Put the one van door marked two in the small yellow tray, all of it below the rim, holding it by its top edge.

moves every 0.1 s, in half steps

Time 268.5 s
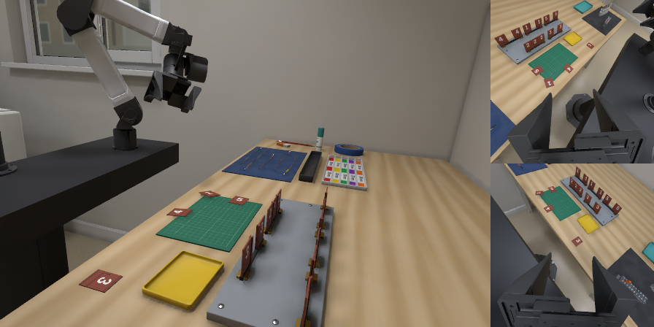C516 R424524331566568532552489415075 L461524438513568428411477462075

hold
L506500497505506491500
L513500492512514476495
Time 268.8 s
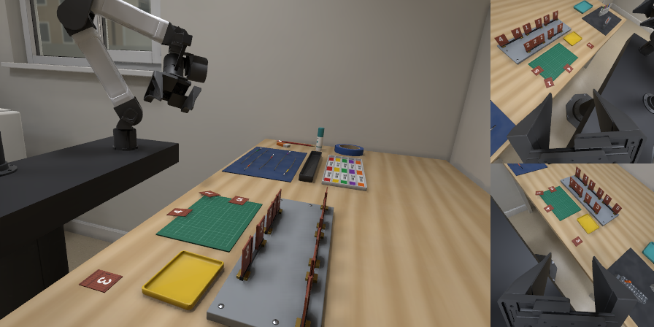C516 R424524331566568532552489415075 L461524438513568428411477462075

L532506483525534452500
L556516473541556425496
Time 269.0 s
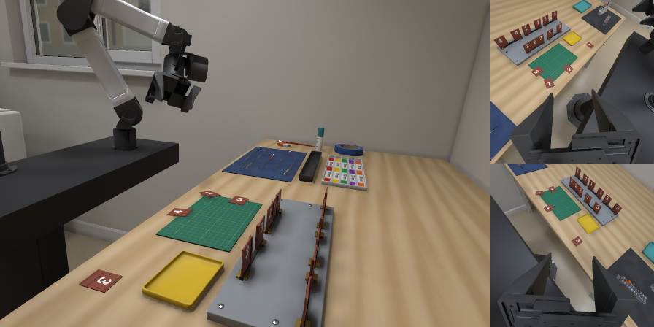C516 R424524331566568532552489415075 L461524437513569428409480465070

L579524465555578398500
L601526462566596380496
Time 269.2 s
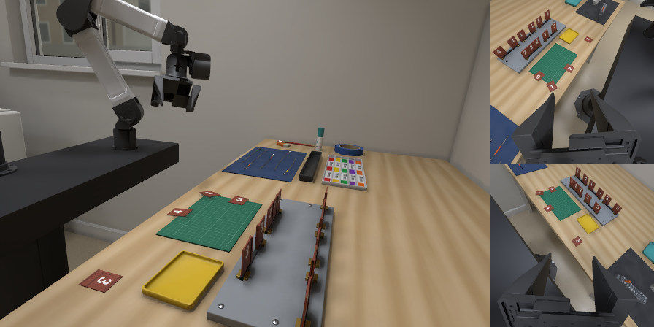C516 R424524331566568532552489415075 L462526434513572432403495477066

L613526458571610371500
L616524453573620371496
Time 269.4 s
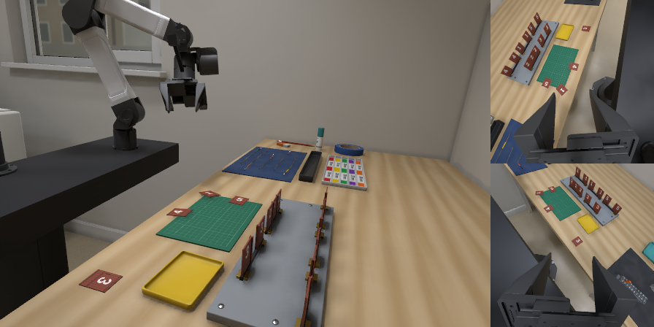C516 R424524331566568532552489415075 L467527430515577437402519499062

L612522450570626378500
L605520449569632388496
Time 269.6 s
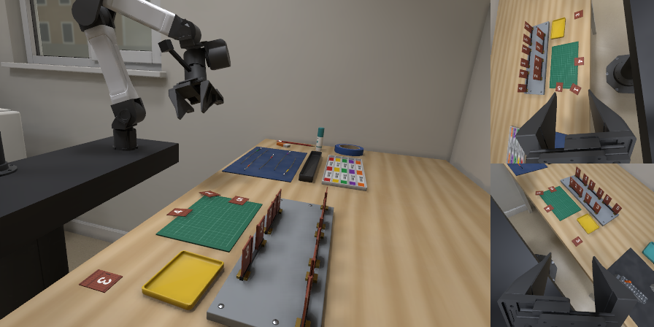C516 R424524331566568532552489415075 L473529426519580443413541528058

L595522448565636401500
L581524449565642411496
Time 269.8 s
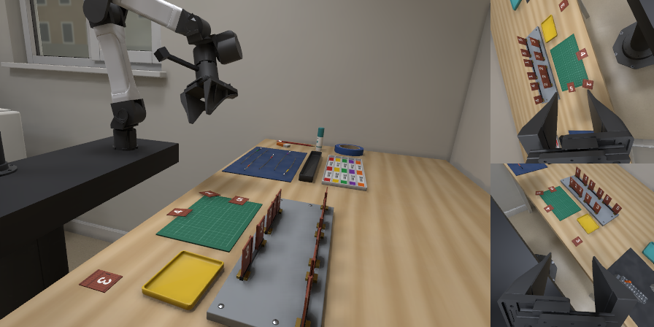C516 R424524331566568532552489415075 L479530422522583448434552555054

L575526448560648420500
L572528446557654426496
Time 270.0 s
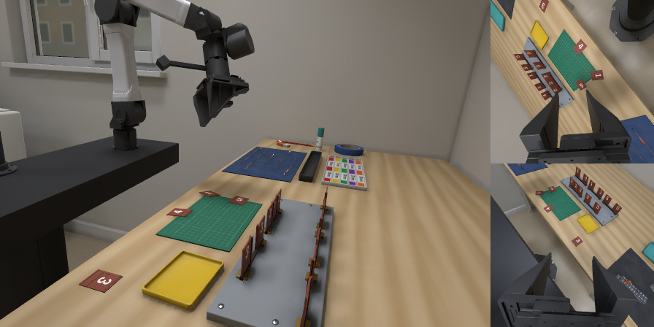C516 R424524331566568532552489415075 L484531417522585452463553576050

L572530444552660431500
L568532443547664438495
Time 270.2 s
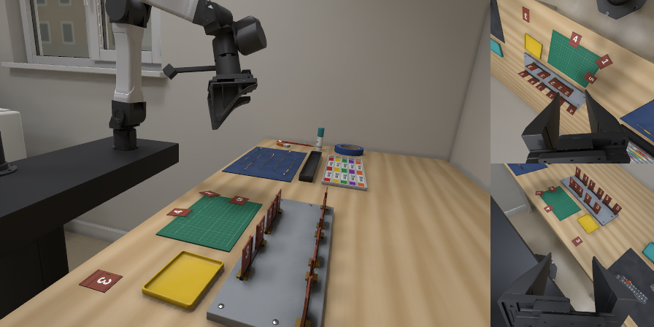C516 R424524331566568532552489415075 L489532412521586454497547588046

L564532441540670443500
L559530436530674449496
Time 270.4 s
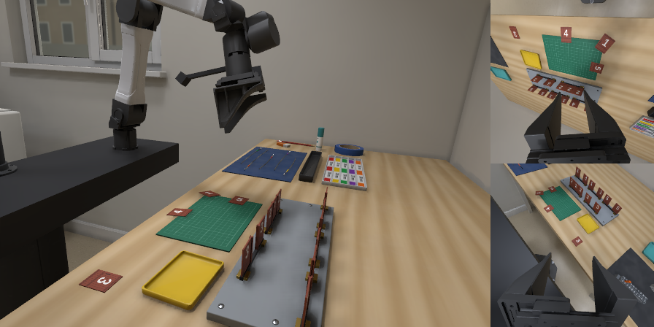C516 R424524331566568532552489415075 L494533407518588455532538587041

L556530434519676452500
L554532435509678456496
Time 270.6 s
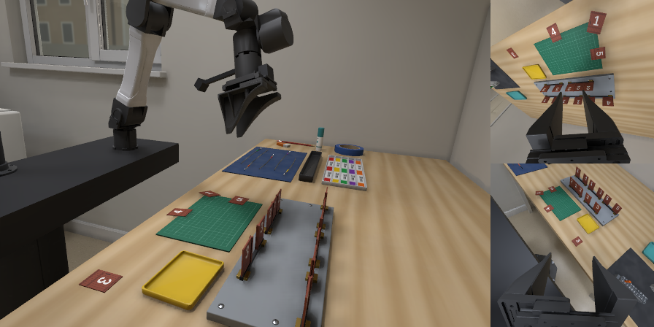C516 R424524331566568532552489415075 L499534401513589456564527572037

L552538433499678458500
L551546429490678461500
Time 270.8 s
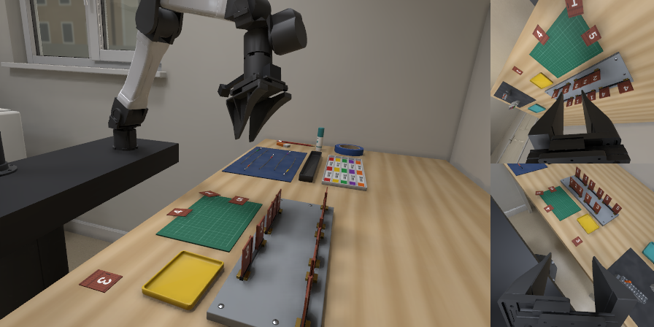C516 R424524331566568532552489415075 L504536397506589454587518546033

L554554431484662464500
L558562434479640469497
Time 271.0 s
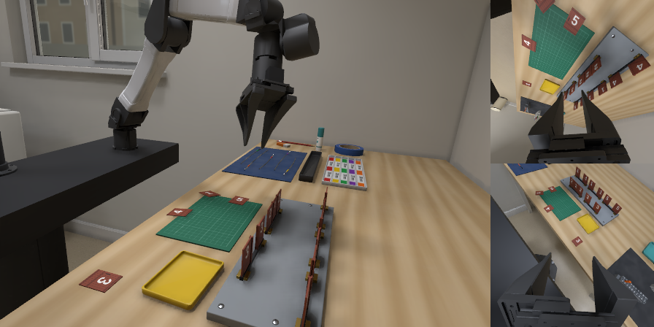C516 R424524331566568532552489415075 L509538392498588452598510514033

L557566440480608475500
L550568447483576480500
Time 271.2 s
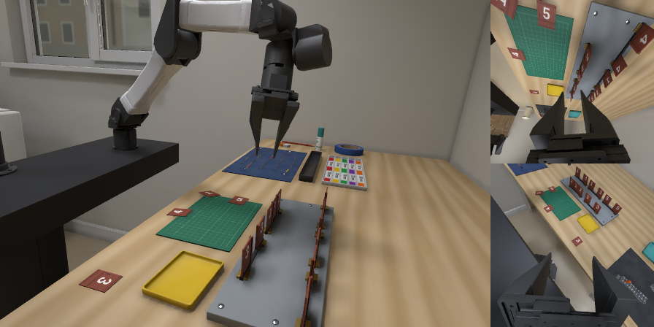C516 R424524331566568532552489415075 L515542387492586450599502487030

L534562462
L511550480493528497500
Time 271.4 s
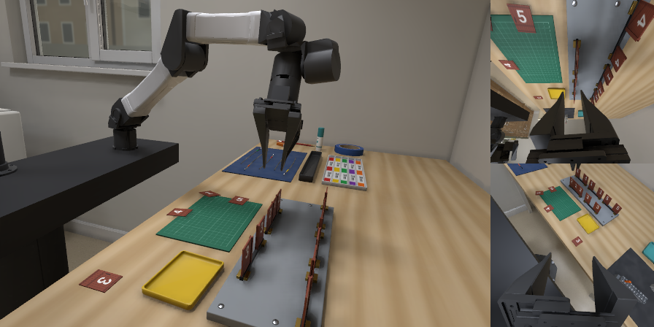C516 R424524331566568532552489415075 L518546384488585449596497474030

L499530492
hold
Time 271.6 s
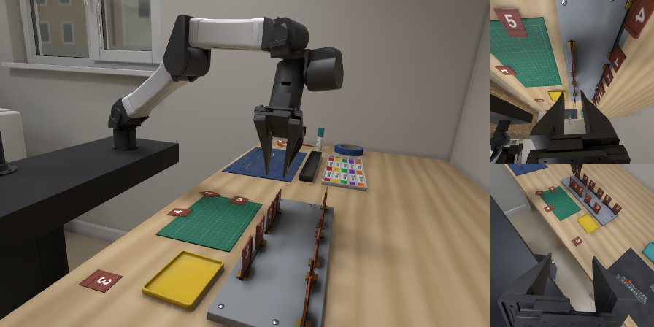C516 R424524331566568532552489415075 L519548384487585449595496469030

hold
hold
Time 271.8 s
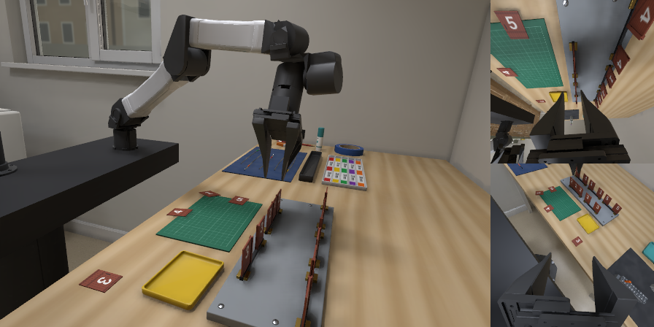C516 R424524331566568532552489415075 L518550384485585450595498468030

L499502494496502501500
L498516486496502501500
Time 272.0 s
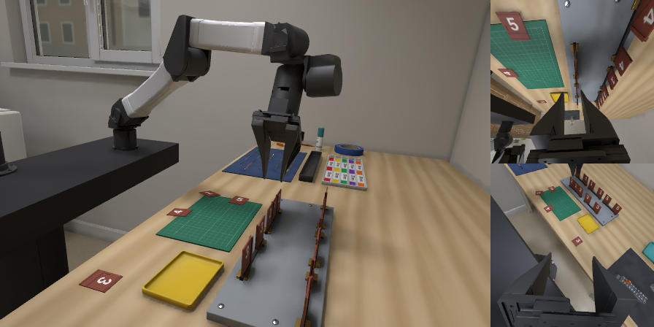C516 R424524331566568532552489415075 L518551384485585450595498468030

L497534478499502504500
L498550472496502503500
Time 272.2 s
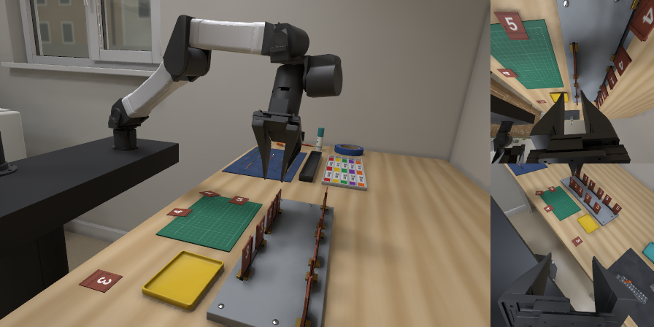C516 R424524331566568532552489415075 L518551384485585449595498468030

L503558467496504501500
L507550465491506495500
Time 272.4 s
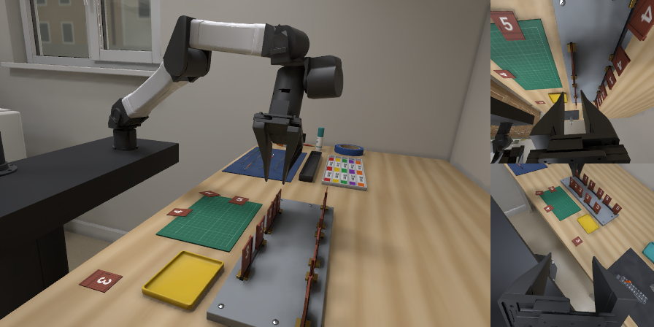C516 R424524331566568532552489415075 L518552382486585449594496467030

L507540467489506492500
L504534475489506492500
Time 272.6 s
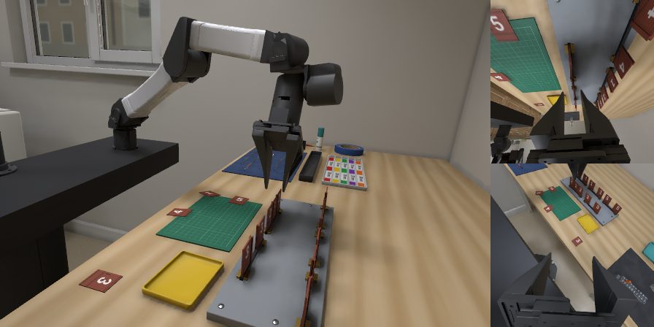C516 R424524331566568532552489415075 L518556381485584448594496466030

L503528481
L506512485491504491500
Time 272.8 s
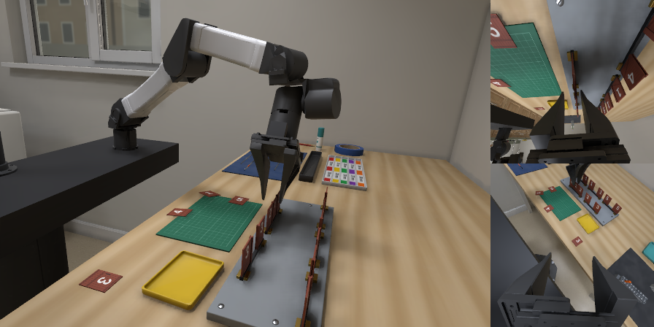C516 R424524331566568531552489415075 L517561381484584449594498466030

L508496485491504491500
L510482484
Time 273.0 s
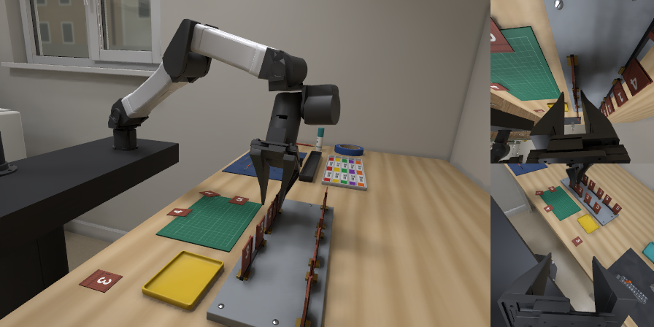C516 R424524331566568532552489415075 L518563381484584449594497466030

hold
hold
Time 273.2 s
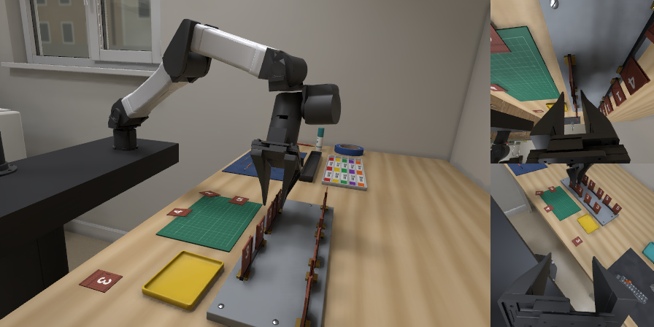C516 R424524331566568532552489415075 L518563381485584448594496466030

hold
L504468487493502495495
L506460487493500495492
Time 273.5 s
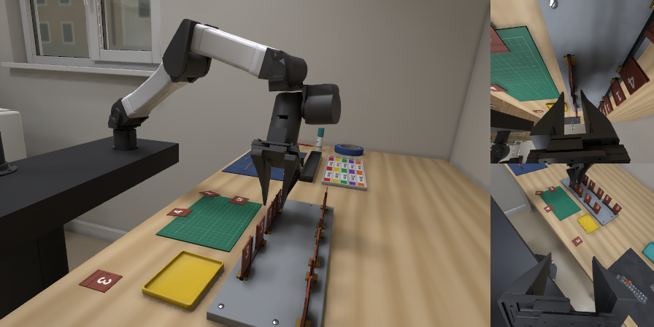C516 R424524331566568532552489415075 L518563381485584448594496466030

L506458487493500493500
L508456487
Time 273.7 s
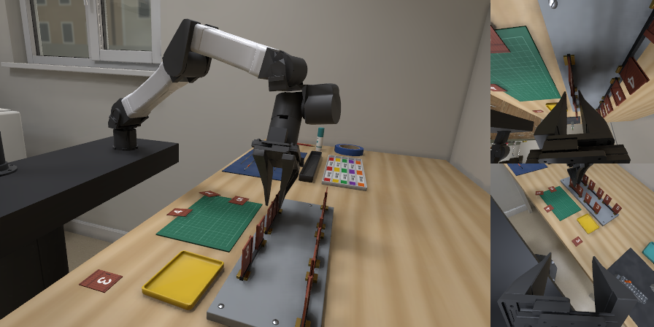C516 R424524331566568532552489415075 L518562380485584448594495466022

hold
L506458489
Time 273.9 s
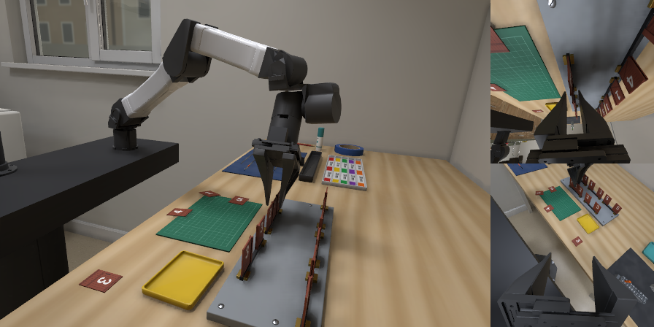C516 R424524331566568532552489415075 L518562380485584448594495466022

hold
hold
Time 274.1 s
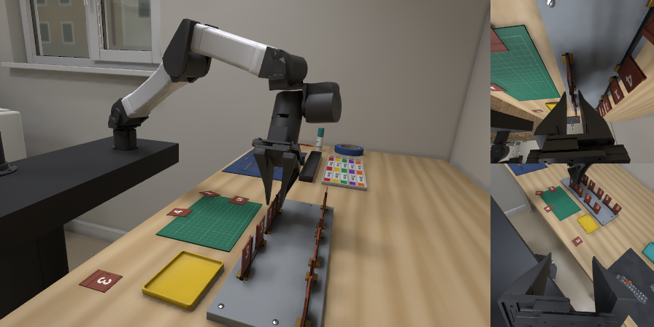C516 R424524331566568532552489415075 L519562380486584448594495466022

L504460489493500495478
L505462491
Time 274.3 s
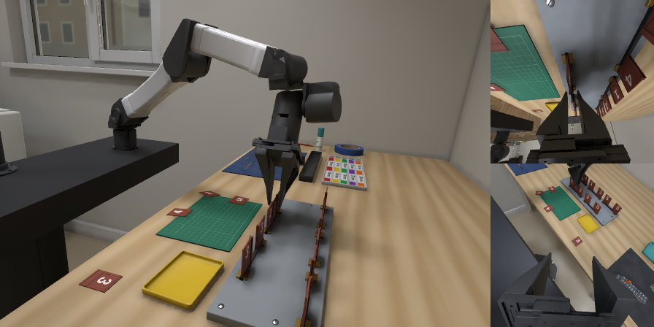C516 R424524331566568532552489415075 L519562380486584448594495466007

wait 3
L505454491
L503446495495498495500
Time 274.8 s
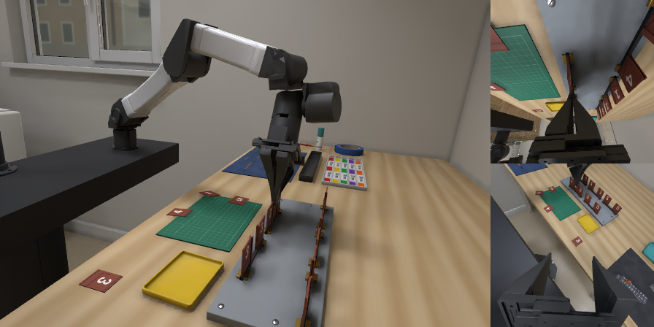C516 R424524331566568532552489415075 L519562380486584448594495466001

L500434498497498496500
L496424501498498498500
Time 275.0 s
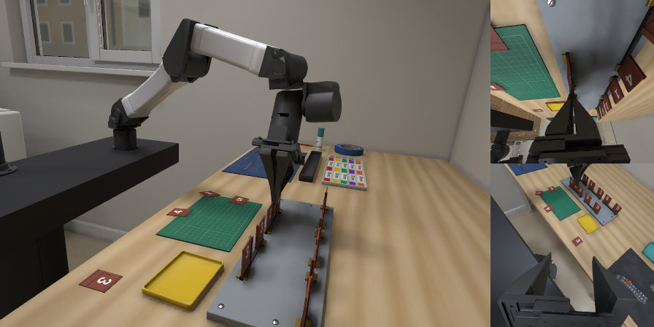C516 R424524331566568532552489415075 L518561380486584448594495466001

L498420500500496500500
L501422494500496498500
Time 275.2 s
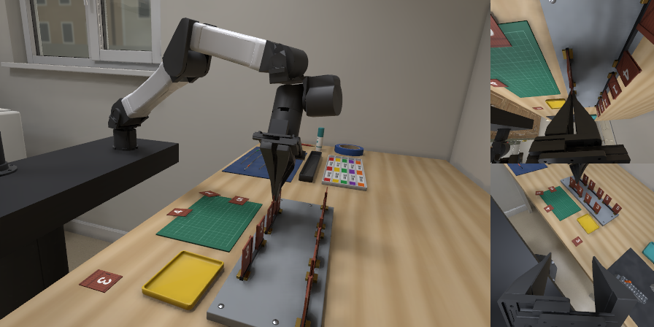C516 R424524331566568532552489415075 L518558380486584448594495466000

L501408469494494485500
L496400440487492468500
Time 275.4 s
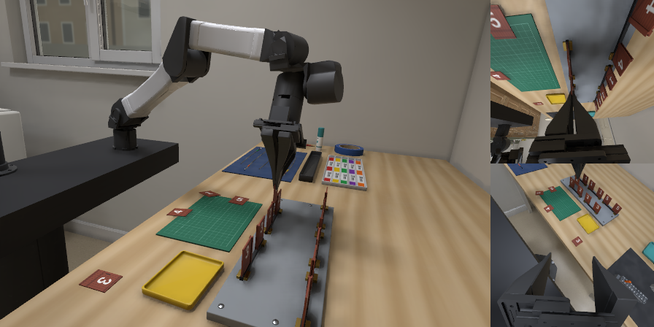C516 R424524331566568532552489415075 L518552380487584447594495467000

L473414407481492454500
L445414371472492440500
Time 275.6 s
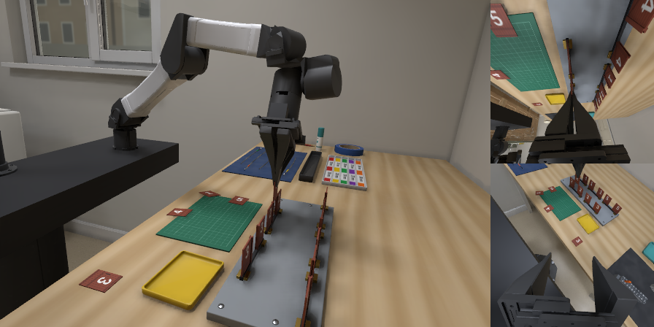C516 R424524331566568532552489415075 L517552380490586450595493468001

L418418331461492433500
L392426292449498431500
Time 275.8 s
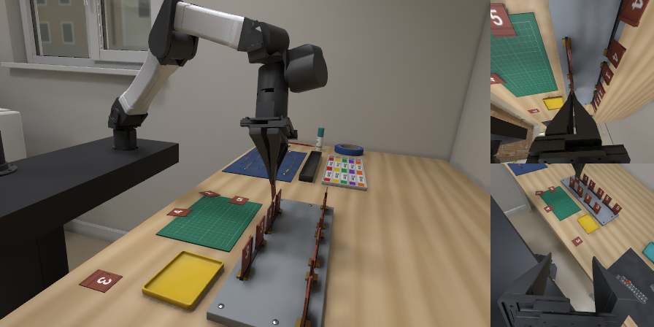C516 R424524331566568532552489415075 L514550377501587450594482471001

L382454282449502431500
L397496312455494436500
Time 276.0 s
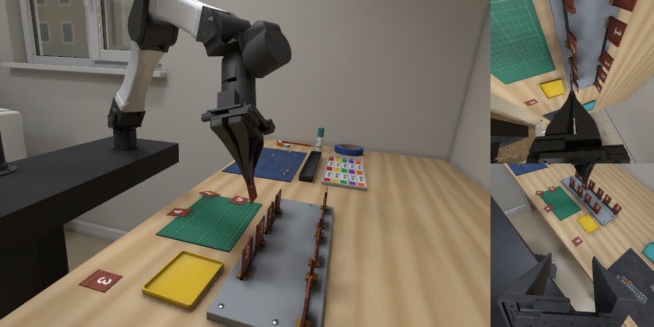C516 R424524331566568532552489415075 L501546360509580441588466467001

L422544356467488445500
L435572385476486453500
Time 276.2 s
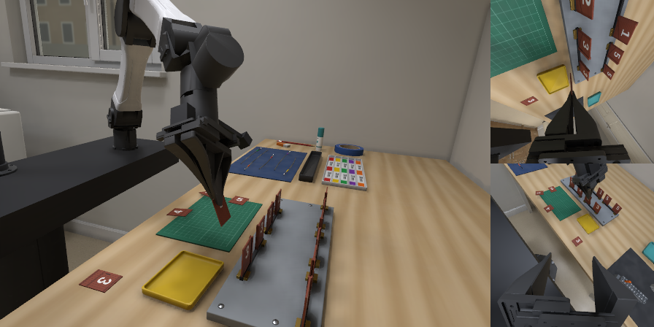C516 R424524331566568532552489415075 L492550350515576437584456468001

L453564408482488462500
L468560424485490472500
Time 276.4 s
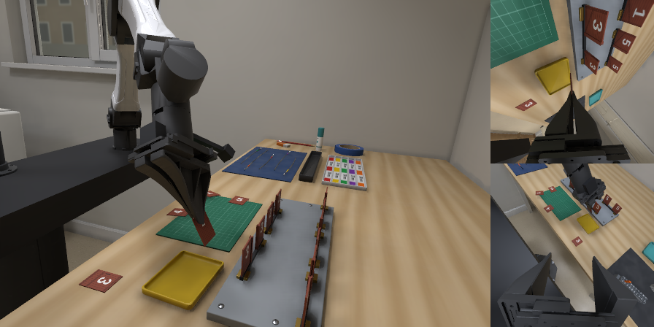C516 R424524331566568532552489415075 L487554343523571434580448471000

L483550446489492482500
L499534466
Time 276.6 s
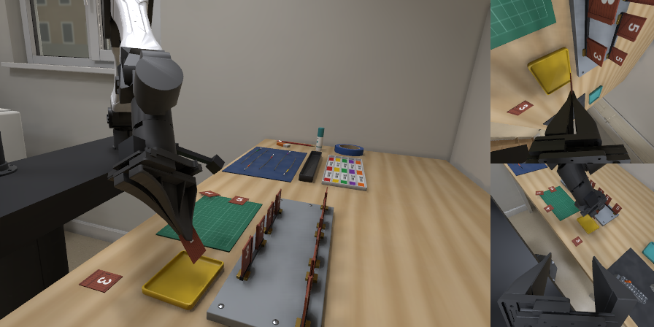C516 R424524331566568531552489415075 L484557338526568432577443472000

L507518479495494493500
hold
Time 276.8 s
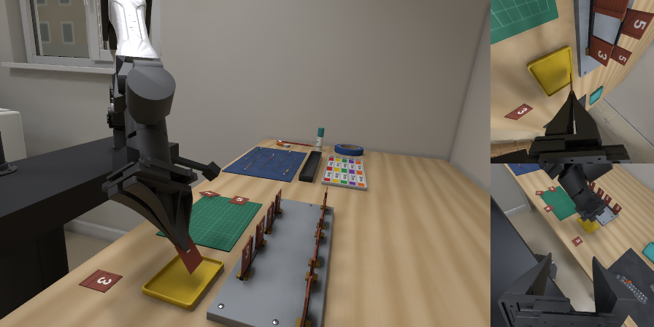C516 R424524331566568531552489415075 L483558337528567432577441474000

hold
hold
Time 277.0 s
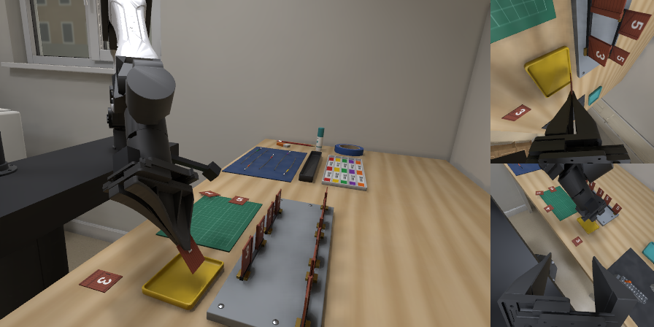C516 R424524331566568532552489415075 L484558336529567431576441474000

L514518496501498506500
L516528501504498514500
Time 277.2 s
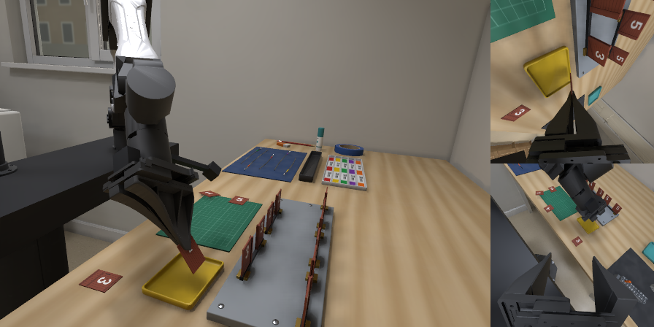C516 R424524331566568532552489415075 L484558336529567431576441475000

L517540503507498519500
L511550506508498523500
